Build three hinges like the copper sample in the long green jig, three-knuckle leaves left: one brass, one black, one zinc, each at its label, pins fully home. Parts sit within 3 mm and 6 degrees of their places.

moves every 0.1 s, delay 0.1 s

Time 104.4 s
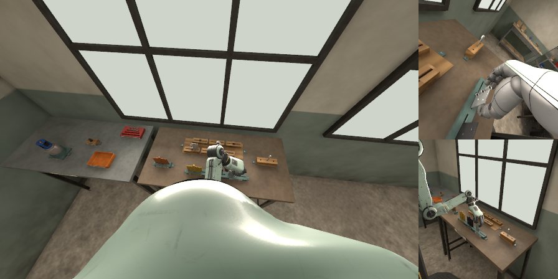C556 R537710332499600496599500489059t520517649i531595650m508595650r487548579e497665249

R501480500
R501485500
R500493500
hold
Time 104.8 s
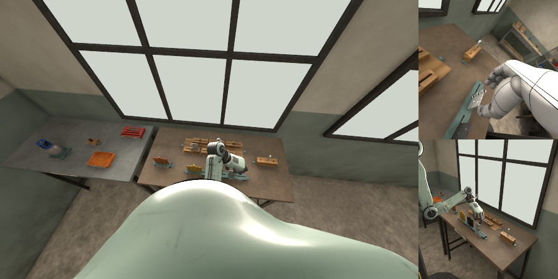C556 R537703332499600496599500489059t520517649i531595650m508595650r487548579e497665251

hold
hold
Rt500498501i499504501m500495498
Rt500489502i496513502m499479487
Rt500479501i493521501m498462466
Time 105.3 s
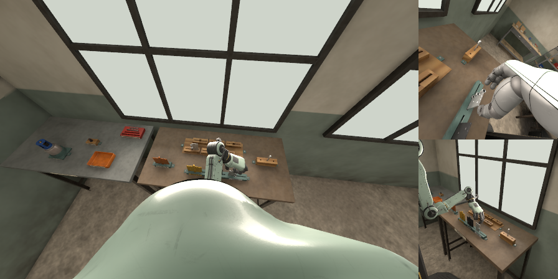C556 R537703332499600496599500489060t519516649i530597651m508592649r487548579e497665251

Rt500476499i492520499m499467454
Rt500481497i493516496m500481456
Rm500494476
Rm501498494
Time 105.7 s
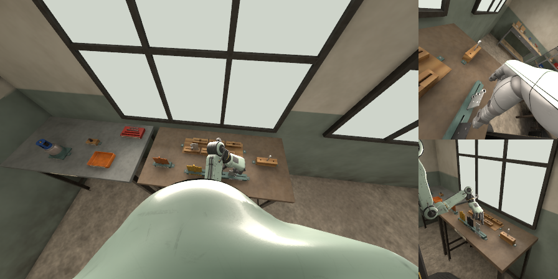C556 R537703332499600496599500489078t519489648i521620650m507554596r487548579e497665251

Rm501499496
R499499501t500501500i499500500m501500496
R493496505501500500500t500505501i499496500
R485494511503500500500t500508501i499493500
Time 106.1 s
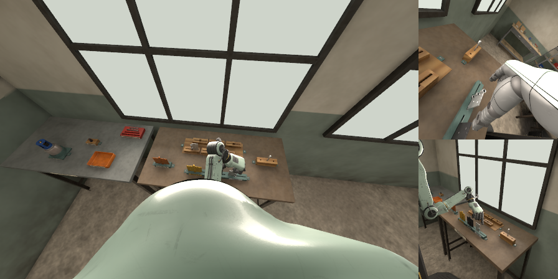C556 R536702333499600496599500489079t519488648i520620650m508552590r487548579e497665251

R473493520505500500500t500510501i500491500
R463494528506500500500t500510500i500491499
R456496534506500499500t500511500i500490500
R452498537507500499500t500511500i500490500
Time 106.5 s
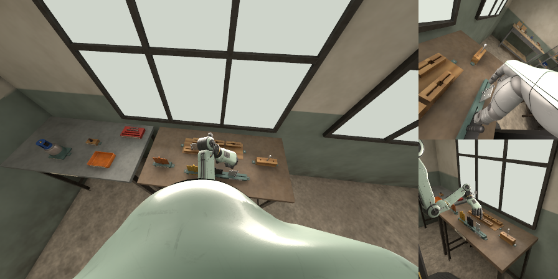C556 R523699343500600504599500489060t520500649i519608650m508553590r487548579e496664256

R450499537507500500500t500511500i500490500
R451499537506500501500t500511500i500489500
R451498538505500501500t500510500i500495500
R451498538505500500500t500508500i500495500
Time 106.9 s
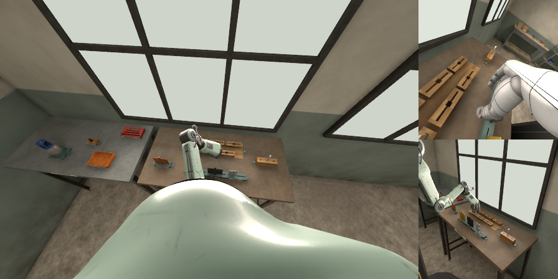C556 R501699360502599513599500488040t520514649i519595650m508553590r487548579e490662268

R451499538505499500500t500501500i500496500m500500499
R453499536504499501500i500499500m500500501
R461499530503500501500t500501500i500499500m500500501
R470500523i500497500m500500501
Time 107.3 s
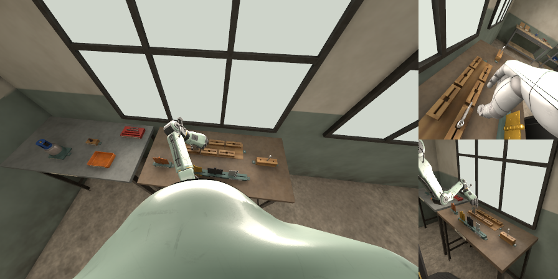C556 R480698376502598519599500489036t519517649i520592650m508552590r487548579e480655284

R482506514t500507499i500493499m500500497r500501497
R492510507501499501500t500502500i500501500m500500499r500501500
R497508502i500503500r500500501
R500503500501500500500
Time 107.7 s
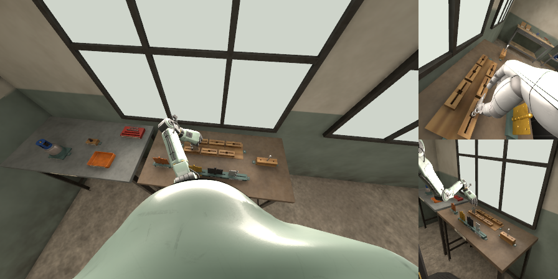C556 R473701382502598520599500489030t520522648i520589650m508552588r487549578e475650291

Rm500500501
R500500500
hold
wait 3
R500507500
